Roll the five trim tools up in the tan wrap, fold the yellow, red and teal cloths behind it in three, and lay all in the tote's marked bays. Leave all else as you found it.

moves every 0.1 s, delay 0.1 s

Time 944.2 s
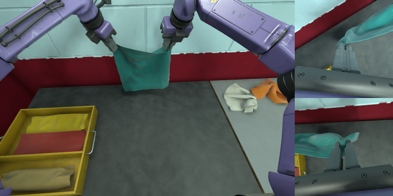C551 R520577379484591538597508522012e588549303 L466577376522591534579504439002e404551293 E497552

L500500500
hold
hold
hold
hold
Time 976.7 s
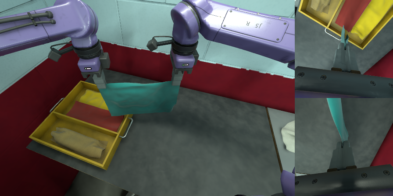C551 R525587337500600500494500600003e597540294 L460587333500600500494500600003e396535278 E497552

hold
hold
hold
R496500501500501500500 L496500503500501500500
R491500502500502500500 L491500506500502500500
R483500505500503500500 L482500513500503500500
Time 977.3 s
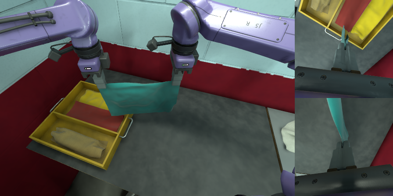C551 R525587337500600500495500600003e597540294 L460587333500600500494500600003e396535278 E497552

R476500507500504500500 L475500518500504500500
R469500509500506500500 L468500523500506500500
R465500511500507500500 L465501526500507500500
R463500511500507500500 L463500528500507500500
R463500511501507500500 L464500527500507500500e494513504
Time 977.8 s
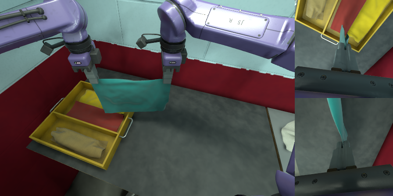C551 R516587339500600499501501600003e589540299 L451587340500600500500500600003e394538278 E497552

R465500510501507500500 L466500526501507500500
R467500510501507501500 L468500524501507500500
R469500509500506501500 L470500523501506501500
R470500509500506501500 L471500522500506501500
R470500509500506500500 L471500522500506501500
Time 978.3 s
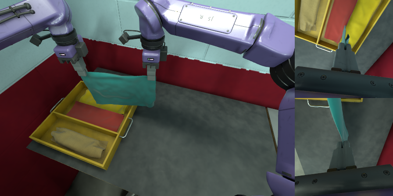C551 R502587343500600500510500599003e576540303 L438587350500600500510500600003e393542280 E497552

R469500509501506500500 L471500522500506500500
R469500509501506500500 L471500522500506500500
R468500508501506500500 L471500522501506500500
R467499509500506500500 L471500523501506500500
R466500510500506500500 L469500525501507500500e508510513
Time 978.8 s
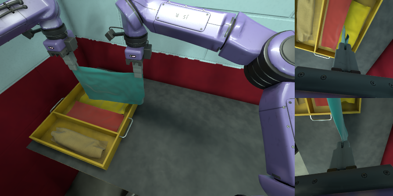C551 R490587347500600500518500598003e563540305 L426587358500600500518500598003e394545282 E497552

R463500511500507501500 L466500527500507500500e511511514
R461500511501507501500 L465501528500508500500e514512516
R462500511501507501500 L466500527500507501500
R465500510501507500500 L469500524501507501500
R471500508500506500500 L475500519501505501500
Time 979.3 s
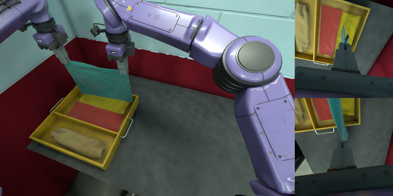C551 R476587351500600500527500596003e545543303 L414587368501600499527500596003e398548288 E497552

R479500506 L482500514501504500500
R487500503 L489500509
R494499502501501500500
hold
L500499500
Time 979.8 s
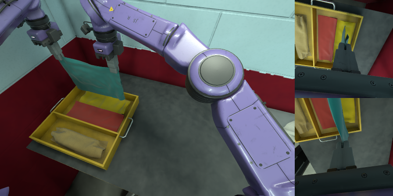C551 R468587353500600499532500595003e532546300 L406588374500600500532500595003e404550292 E497552

hold
hold
hold
hold
hold
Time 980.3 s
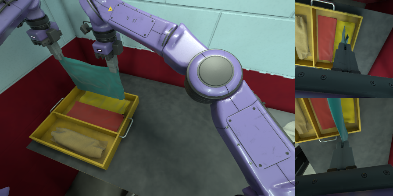C551 R468587353500600500532500595003e531546300 L406587374500600500532500595003e404550292 E497552

hold
hold
hold
hold
hold
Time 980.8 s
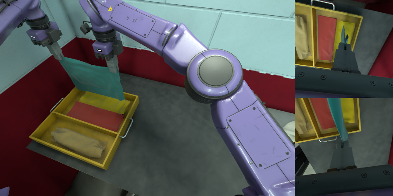C551 R468587353500600500532500595003e531546300 L406587374500600500532500595003e404550292 E497552

hold
hold
hold
hold
R500503501 L500503501
R500507502 L501506502
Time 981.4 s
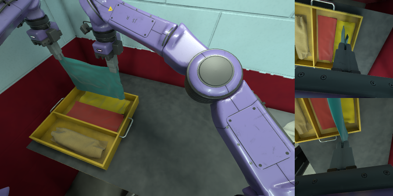C551 R468587353500600500532500595003e531546300 L406587374500600500532500595003e404550292 E497552

R501513504 L501513504
R501518506 L501518506
R502523507 L502523507
R502525507 L502525508
R502525506 L502525506
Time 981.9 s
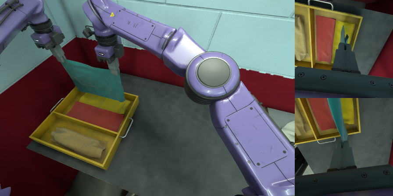C551 R468592355500600500532500595003e531549301 L406592376500600500532500595003e404552293 E497552

R501524504 L501523504
R500521501 L500521501
R499518497 L499519497
R497516492 L497516492
R496514488 L496515488e479508489
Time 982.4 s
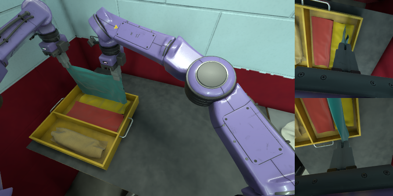C551 R468601356500600500532500595003e533553303 L407601377500600500532500595003e403556294 E497552

R495514485 L495514485e477506486
R495514483 L494514483e477506486
R494516483 L494515482
R494516482 L494516482
R494517482 L494517481
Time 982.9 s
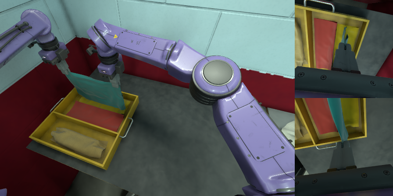C551 R466607351500600500532500595003e537554305 L405607372500600500532500595003e395558288 E497552

R493518480 L494518480
R493519480 L493519480
R493520479 L493519480
R493521479 L493522479
R493524478 L493524478
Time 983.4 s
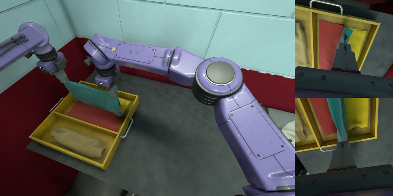C551 R464614344500600500532500595003e539556307 L402614364500600500532500595003e387560282 E497552

R493526478 L493526477
R493527478 L493526478
R494523481 L494523481
R495519485 L495519485
R497511491
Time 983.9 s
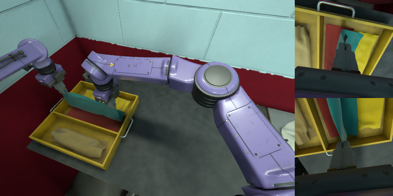C551 R461624335501600500532500595003e540560308 L400624356500600500532500595003e380563274 E497552

hold
hold
hold
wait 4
R500502498 L500502500e500504502
R499505496 L501505501e500505501
